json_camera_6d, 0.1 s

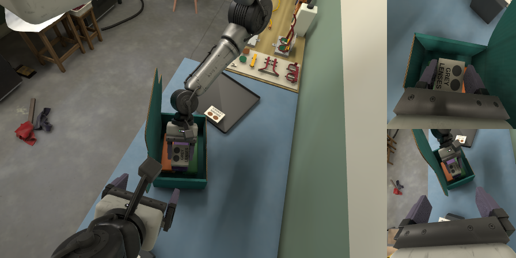R -87 122 396, 13 -22 97, 96 27 -7, 94. L -43 84 671, -8 97 23, -100 -7 -6, 57. Base. Camera 723, 8 -52 -85
{"right": {"position": [-0.087, 0.122, 0.396], "rotation": [0.242, -0.939, -0.244, 0.961, 0.267, -0.074], "gripper": 0.094}, "left": {"position": [-0.043, 0.084, 0.671], "rotation": [0.040, 0.232, -0.972, -0.996, -0.066, -0.057], "gripper": 0.057}, "base": [0.000, 0.000, 0.000]}

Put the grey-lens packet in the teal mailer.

{"right": {"position": [-0.087, 0.122, 0.395], "rotation": [0.242, -0.939, -0.244, 0.961, 0.267, -0.074], "gripper": 0.094}, "left": {"position": [-0.044, 0.091, 0.683], "rotation": [0.040, 0.233, -0.972, -0.996, -0.066, -0.056], "gripper": 0.055}, "base": [0.000, 0.000, 0.000]}
